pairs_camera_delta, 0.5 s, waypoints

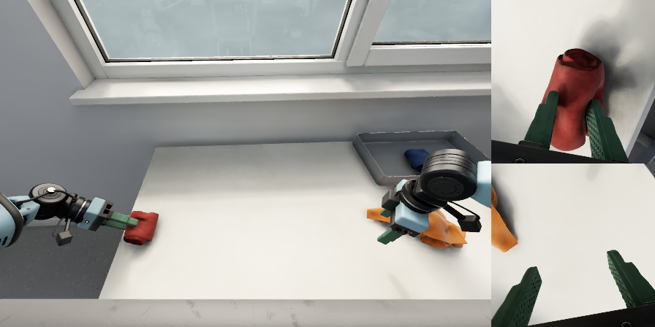R 357 159 500, 0 67 74, -49 65 -58, 70. L -352 189 600, 74 44 50, -67 52 53, 30. Base. Head 0 48. Camera 1380, 0 -67 -74

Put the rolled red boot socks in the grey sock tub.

R: position x=+0 y=+0 z=+0 rotation rx=+0.0 ry=-0.1 rz=+0.0 | L: position x=-16 y=-3 z=-3 rotation rx=+0.1 ry=-0.3 rz=+0.3 grip=+7 | base forward=+0 left=+0 turn_left=+0.0 | head pan=+0.0 tilt=-0.1
